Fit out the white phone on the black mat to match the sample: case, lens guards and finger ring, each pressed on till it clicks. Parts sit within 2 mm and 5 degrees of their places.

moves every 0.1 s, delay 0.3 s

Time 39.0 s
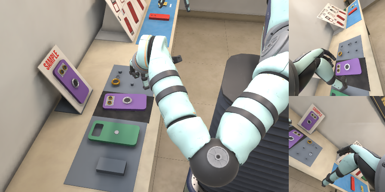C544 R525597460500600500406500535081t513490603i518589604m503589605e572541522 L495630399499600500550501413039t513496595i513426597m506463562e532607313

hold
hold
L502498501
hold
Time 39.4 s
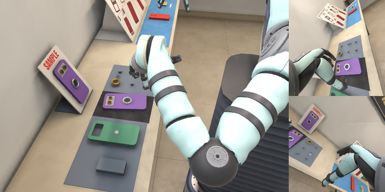C544 R525598461500600500406500535081t513490603i518589604m503589605e572541522 L495630399500600500549500413039t513496595i512426597m506463562e532607313

hold
hold
hold
hold
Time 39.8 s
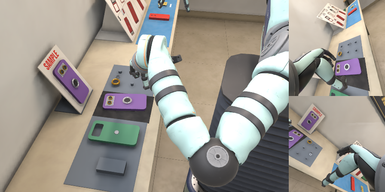C544 R525597461500600500406500535081t513490603i518589604m503589605e572541522 L495630399500600500549500413039t513496595i512426597m506463562e532607313

hold
hold
hold
hold
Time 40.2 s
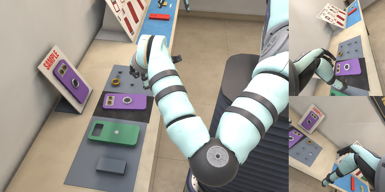C544 R525597461500600500406500535081t513490603i518589604m503589605e572541522 L495630399500600500549500413039t513496595i512426597m506463562e532607313

done
